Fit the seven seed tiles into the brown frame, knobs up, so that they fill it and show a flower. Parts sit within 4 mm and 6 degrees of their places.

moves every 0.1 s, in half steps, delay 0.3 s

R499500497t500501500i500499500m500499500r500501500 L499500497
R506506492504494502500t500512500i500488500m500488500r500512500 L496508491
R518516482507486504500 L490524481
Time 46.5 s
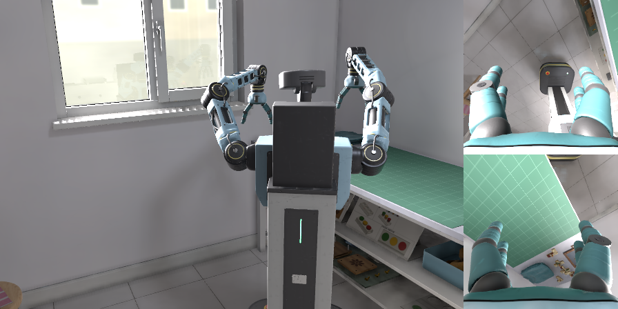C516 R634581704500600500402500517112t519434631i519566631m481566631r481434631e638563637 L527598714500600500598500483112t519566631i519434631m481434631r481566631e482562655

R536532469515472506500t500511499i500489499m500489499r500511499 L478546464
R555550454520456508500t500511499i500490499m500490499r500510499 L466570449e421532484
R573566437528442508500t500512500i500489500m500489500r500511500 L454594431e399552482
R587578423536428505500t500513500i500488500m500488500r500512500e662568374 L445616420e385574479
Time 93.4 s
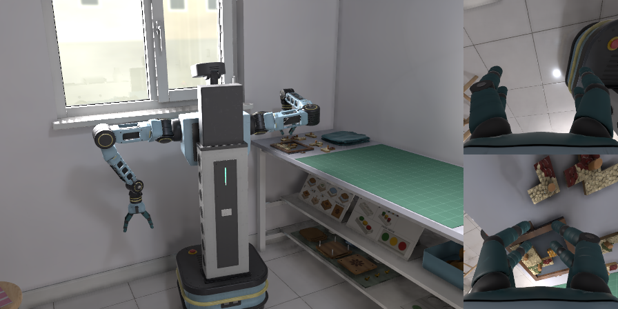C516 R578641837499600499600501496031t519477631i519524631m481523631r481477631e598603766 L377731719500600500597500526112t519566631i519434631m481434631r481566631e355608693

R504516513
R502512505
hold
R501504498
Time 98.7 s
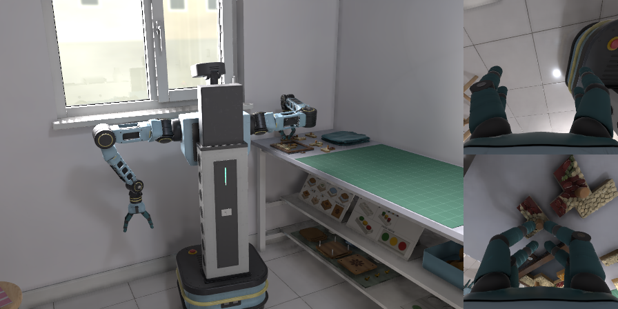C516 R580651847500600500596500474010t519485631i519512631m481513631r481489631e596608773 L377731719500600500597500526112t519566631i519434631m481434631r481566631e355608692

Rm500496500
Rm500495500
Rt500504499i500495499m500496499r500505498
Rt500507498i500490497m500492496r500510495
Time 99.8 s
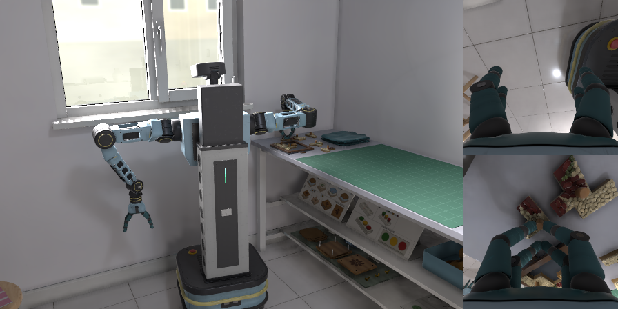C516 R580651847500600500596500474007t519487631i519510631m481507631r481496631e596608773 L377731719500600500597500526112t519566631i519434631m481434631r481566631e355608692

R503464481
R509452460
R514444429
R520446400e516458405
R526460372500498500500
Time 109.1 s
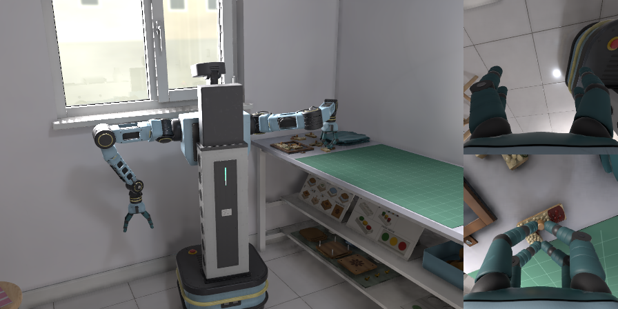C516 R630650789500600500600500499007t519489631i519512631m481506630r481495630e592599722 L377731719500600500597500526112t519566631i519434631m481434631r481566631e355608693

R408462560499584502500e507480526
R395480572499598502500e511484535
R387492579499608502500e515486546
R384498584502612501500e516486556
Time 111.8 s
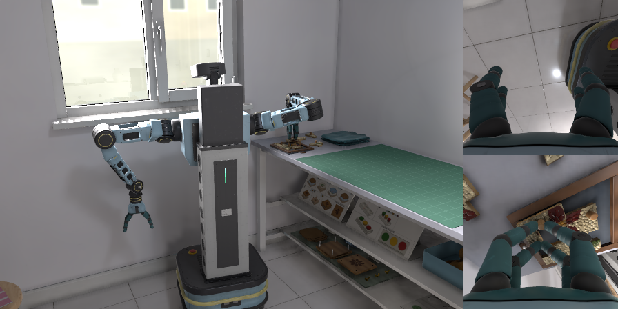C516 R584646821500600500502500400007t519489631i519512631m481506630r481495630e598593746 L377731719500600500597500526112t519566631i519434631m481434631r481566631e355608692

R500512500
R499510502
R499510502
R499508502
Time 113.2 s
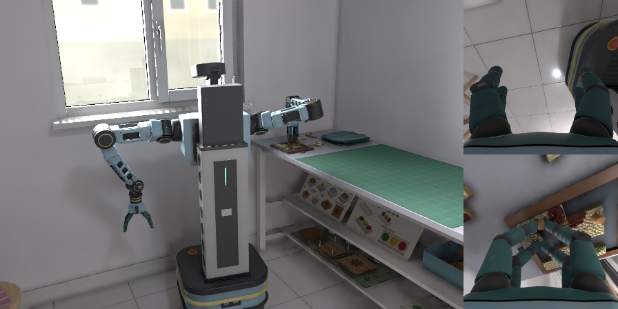C516 R584649822500600500502500400008t519489631i519513631m481507630r481494631e598593747 L377731719500600500597500526112t519566631i519434631m481434631r481566631e355608692

R503462508500488500500i500506500
R505466516500474500500t500497500m500506500r500493500
R509478531498452499500
R516488544500434500500
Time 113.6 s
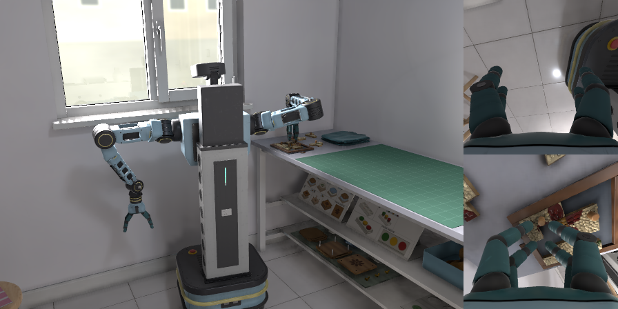C516 R584645822500600500502500400026t519479631i519521631m481517631r481484631e598593747 L377731719500600500597500526112t519566631i519434631m481434631r481566631e355608692

R520496558500414500500
R526500567500402500500
R528500576500392500500
R531502579501388498500
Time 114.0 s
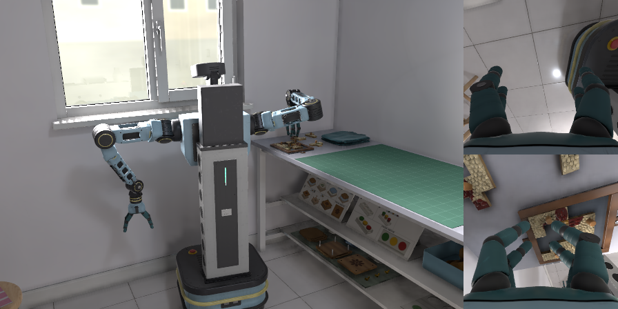C516 R586641826500600500523500403031t519476631i519524631m481523631r481477631e598594751 L377731719500600500597500526112t519566631i519434631m481434631r481566631e355608692

R534502583503386499500
R535506581503390499500
R533510576503400499500
R528516564501416498500
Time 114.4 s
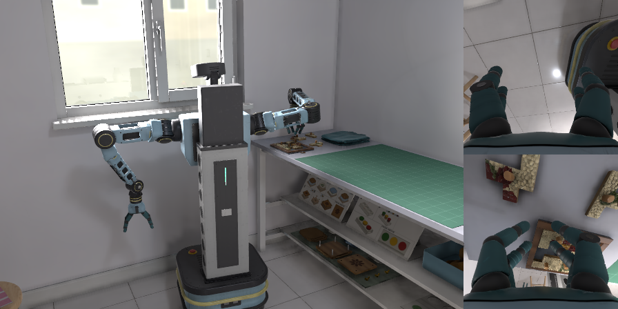C516 R590640837500600499572500430031t519476631i519524631m481523631r481477631e598600763 L377731719500600500597500526112t519566631i519434631m481434631r481566631e355608692

R520520549501436498500
R514522534501456498500
R508520520501474498500
R504516509
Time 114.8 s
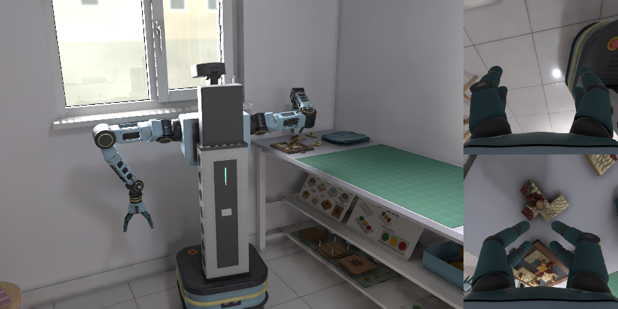C516 R595642850499600500598501479031t519476631i519524631m481523631r481477631e595609777 L377731719500600500597500526112t519566631i519434631m481434631r481566631e355608692

R502512501
hold
R501504498
hold
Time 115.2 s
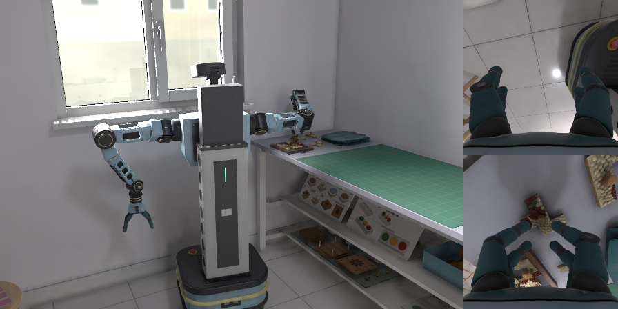C516 R597645854499600499600501499031t519476631i519524631m481523631r481477631e593612781 L377731719500600500597500526112t519566631i519434631m481434631r481566631e355608692

hold
hold
hold
hold
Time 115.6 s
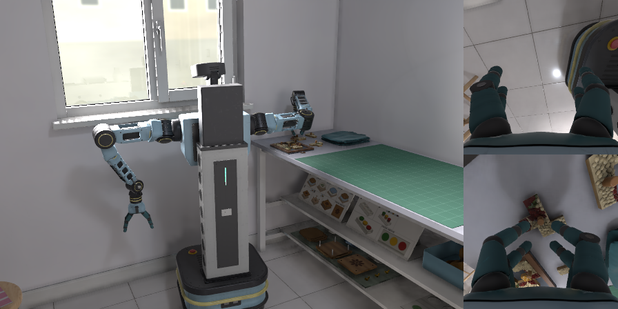C516 R597646854500600500600500499031t519476631i519524631m481523631r481477631e593612781 L377731719500600500597500526112t519566631i519434631m481434631r481566631e355608692

hold
R499496497
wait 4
R499508497t500505500i500495500m500496500r500505500
R499516497
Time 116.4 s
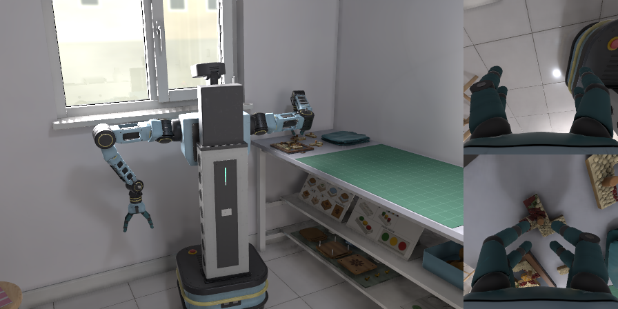C516 R597646854500600500600500499031t519476631i519524631m481523631r481477631e593612781 L377731719500600500597500526112t519566631i519434631m481434631r481566631e355608692

R499522497t500505500i500495500
R499520497t500505500i500495500m500496500r500505500
R499514497t500505500i500495500r500505500
R501508498t500505500i500495500m500496500r500505500
Rt500505500i500495500m500496501r500505500
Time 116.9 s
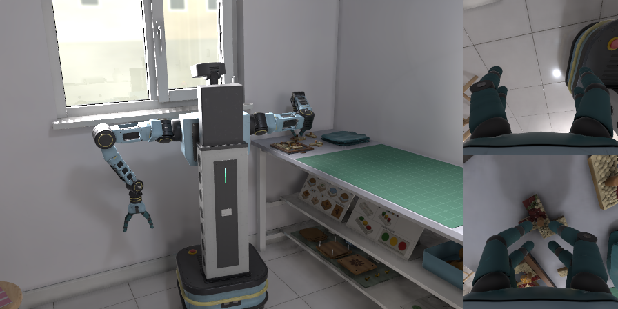C516 R597648854500600500600500499022t519481631i519519631m481519631r481481631e594612780 L377731719500600500597500526112t519566631i519434631m481434631r481566631e355608692

Rt500505500i500495500r500505500
Rt500503500i500495500m500496500r500505500
Rt500499500i500500499m500495500r500505500
Ri500500499m500495500r500505500
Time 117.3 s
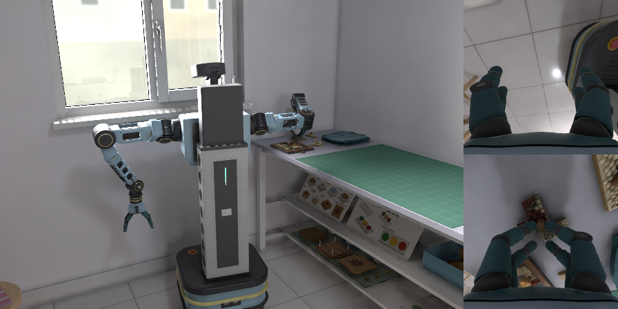C516 R597650854500600500600500499010t519487631i519514631m481515631r481487631e594612780 L377731719500600500597500526112t519566631i519434631m481434631r481566631e355608692

R498500499m500495500r500505500
Rm500495500
Rt500502500i500499500m500499500r500501500
Rt500505498i500494498m500495497r500505497
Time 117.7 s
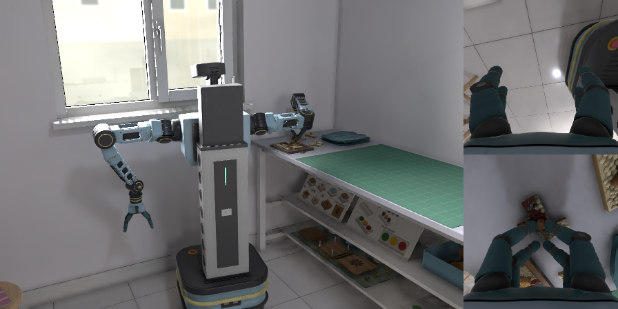C516 R597650854500600500600500499010t519487632i519514631m481510631r481492631e594612780 L377731719500600500597500526112t519566631i519434631m481434631r481566631e355608692

Rt500508497i500489496m500490495r500510495
Rt500508497i500488495m500489495r500511495
Ri500488495r500510495
R501496498
R501490498
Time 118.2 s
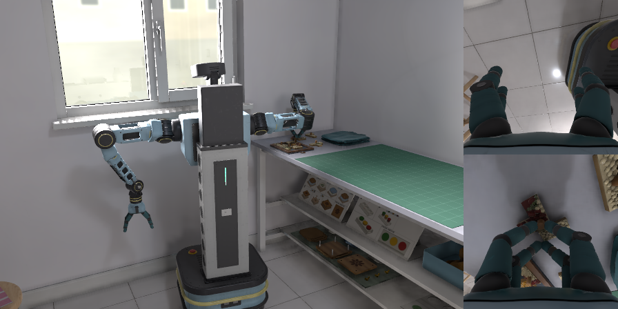C516 R597650854500600500600500499008t519489631i519513631m481507631r481495630e594612780 L377731719500600500597500526112t519566631i519434631m481434631r481566631e355608692

R499480497503502499500
R495464493501514498500
R488450485501530498500
R479444476500552500500
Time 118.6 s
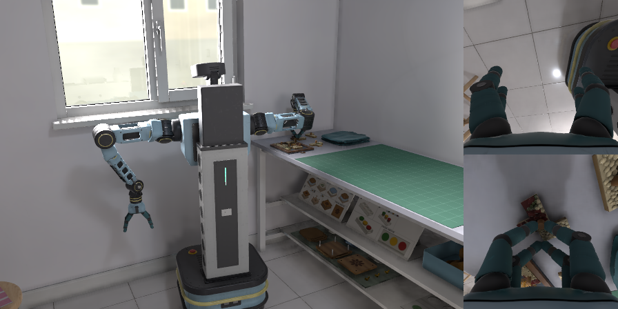C516 R597650854500600500600500499007t519489631i519512631m481507631r481496630e594612780 L377731719500600500597500526112t519566631i519434631m481434631r481566631e355608692

R471448465500574500500
R463462458500596500500
R459478454499612502500
R457490453499622502500
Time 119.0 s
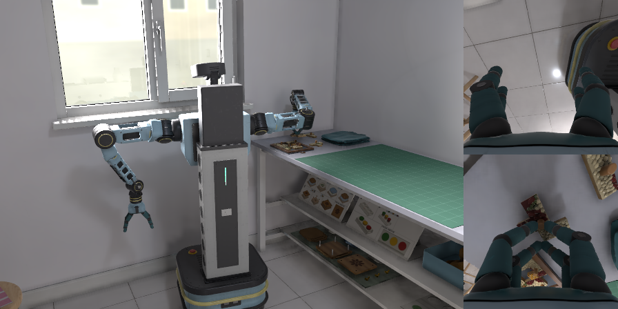C516 R595644852501600500599499486007t519489631i519512631m481507631r481496630e594611779 L377731719500600500597500526112t519566631i519434631m481434631r481566631e355608692

R458498451499626502500e514474455
R460500455499628502500
R462500456499628502500
R466500457499628502500
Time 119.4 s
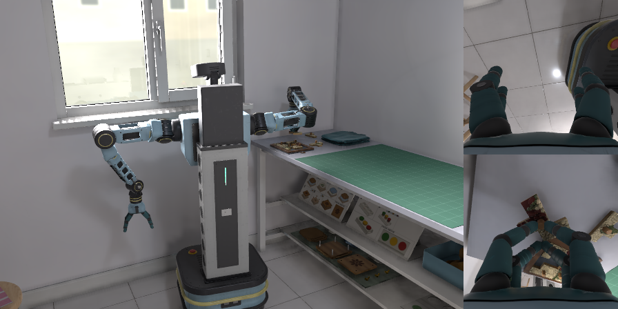C516 R589639846501600500576500435007t519489631i519512631m481507631r481496630e597606773 L377731719500600500597500526112t519566631i519434631m481434631r481566631e355608692

R470500458499628502500
R473500457499628502500
R476500459499628502500
R480500456499628502500
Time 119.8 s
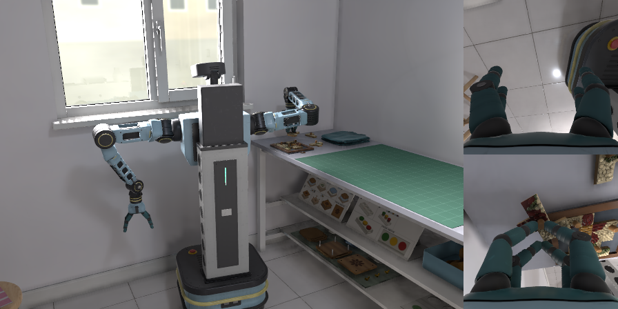C516 R583639839501600500517500401007t519489631i519512631m481507631r481496630e598603766 L377731719500600500597500526112t519566631i519434631m481434631r481566631e355608692

R483500455499628502500
R486500452499628502500e499476454
R487500451499626502500e498478452
R490502454499614502500
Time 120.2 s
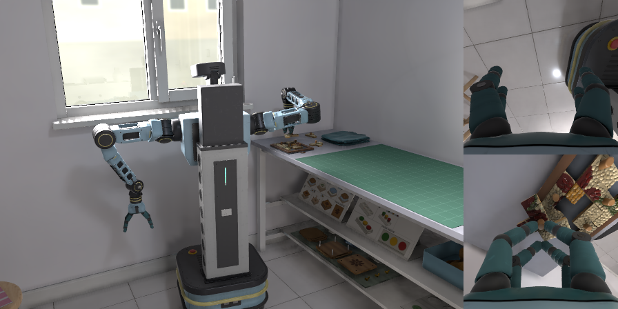C516 R580639833501600500449500414007t519489631i519512631m481507631r481496630e599599760 L377731719500600500597500526112t519566631i519434631m481434631r481566631e355608692

R493508458499598502500
R496512469500572500500
R499518477500550500500
R498520486500528500500
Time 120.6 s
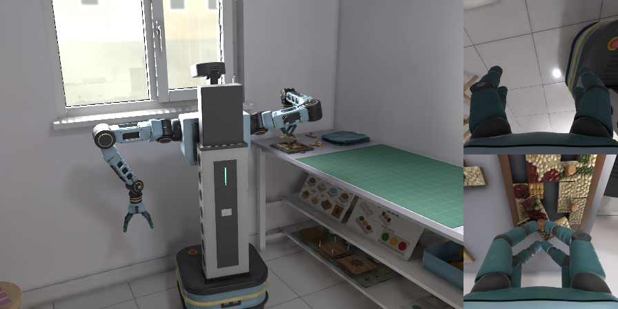C516 R578639825500600500406500466007t519489631i519512631m481507631r481496630e598595752 L377731719500600500597500526112t519566631i519434631m481434631r481566631e355608693

R499520493
R499518497
R500514500
R500510500
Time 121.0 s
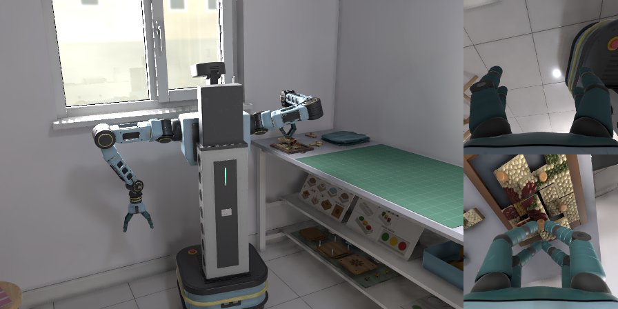C516 R577642821500600500400500499007t519489631i519512631m481507631r481496630e597592747 L377731719500600500597500526112t519566631i519434631m481434631r481566631e355608693

R500508500
hold
hold
hold
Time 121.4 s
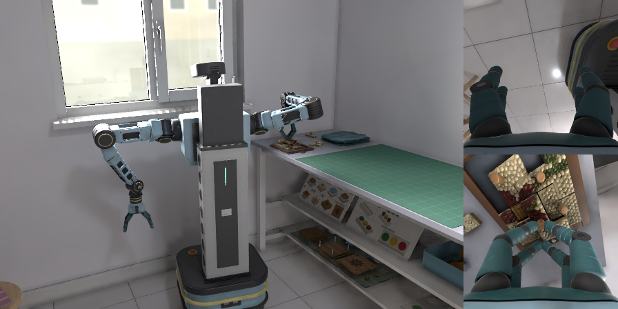C516 R577644821500600500400500501007t519489631i519512631m481507631r481496630e597592747 L377731719500600500597500526112t519566631i519434631m481434631r481566631e355608693

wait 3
R501504498500502500500
R501508498
R501510498
R500512500
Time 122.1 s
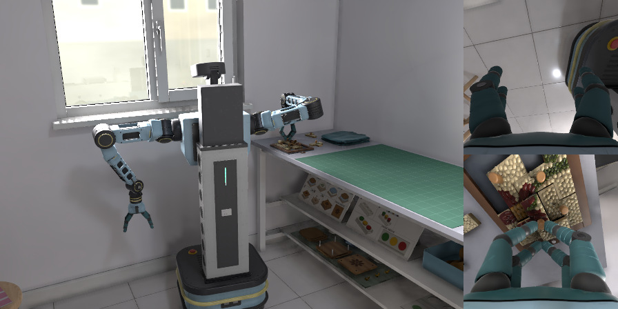C516 R577645821500600500400500501007t519489631i519512631m481507631r481496630e597592747 L377731719500600500597500526112t519566631i519434631m481434631r481566631e355608693

R500512500
R498512499
R498510499
R498510499
